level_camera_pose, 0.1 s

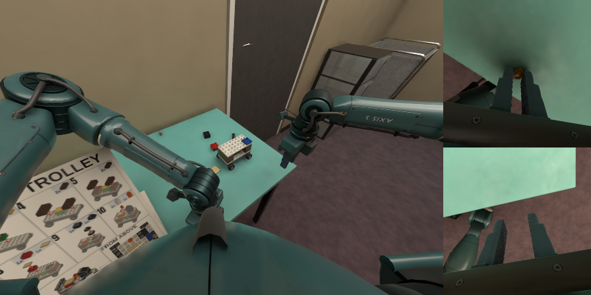R 222 387 312, 1 100 0, 80 -1 60, 30. L -40 482 154, 0 100 -1, 46 0 89, 12. Base. Head -3 46. Camera 500, 0 72 70, 100 0 0
R555597328501600500580499560030 L490620289500600499546500589012 B500500500 E500500

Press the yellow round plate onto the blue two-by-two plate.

L490621289
